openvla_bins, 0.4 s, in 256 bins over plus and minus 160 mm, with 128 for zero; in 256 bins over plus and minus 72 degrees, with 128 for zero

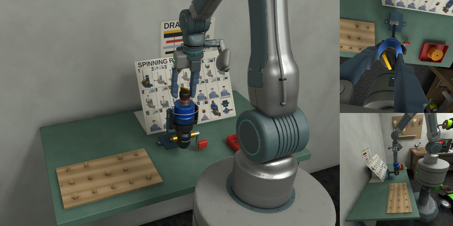R 70 -68 1198, -2 85 53, 98 -10 19, 46. Base. Camera 836, 2 -85 -52

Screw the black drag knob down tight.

129 128 128 128 128 128 130 128 128 128
